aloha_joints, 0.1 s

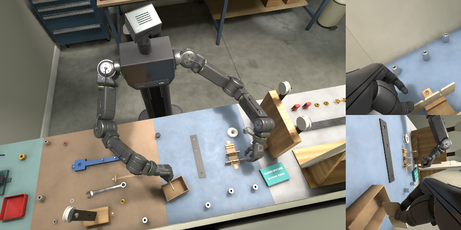R joints 63 16 -47 72 76 -67 -80, 643 7 125, 56 16 -81, -28 96 0, 0, tips 12 34 105, 14 45 106, 5 38 54, -8 35 48, -18 35 43. L joints 38 52 -15 73 72 -69 2, 595 423 76, 1 -34 -94, -100 0 -1, 7, tips 12 -25 104, 13 -54 106, 5 -37 62, -8 -34 55, -18 -33 50. Torso joints 701. Base. Camera 827 41 1098, -48 4 -88, 17 98 -5
[0.662, 0.914, -0.265, 1.282, 1.262, -1.202, 0.027, 0.09, 0.012, -0.025, 0.104, 0.013, -0.054, 0.106, 0.005, -0.037, 0.062, -0.008, -0.034, 0.055, -0.018, -0.033, 0.050, 1.096, 0.271, -0.824, 1.259, 1.323, -1.168, -1.402, 0.00, 0.012, 0.034, 0.105, 0.014, 0.045, 0.106, 0.005, 0.038, 0.054, -0.008, 0.035, 0.048, -0.018, 0.035, 0.043, 0.701, 0.000, 0.000, 0.000]

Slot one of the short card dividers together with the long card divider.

[0.622, 0.905, -0.264, 1.296, 1.254, -1.169, 0.031, 0.10, 0.012, -0.025, 0.104, 0.013, -0.054, 0.106, 0.005, -0.037, 0.062, -0.008, -0.033, 0.054, -0.018, -0.033, 0.051, 1.097, 0.271, -0.824, 1.259, 1.323, -1.168, -1.402, 0.00, 0.014, 0.044, 0.102, 0.015, 0.037, 0.104, 0.005, 0.038, 0.054, -0.008, 0.035, 0.049, -0.018, 0.035, 0.043, 0.701, 0.000, 0.000, 0.000]
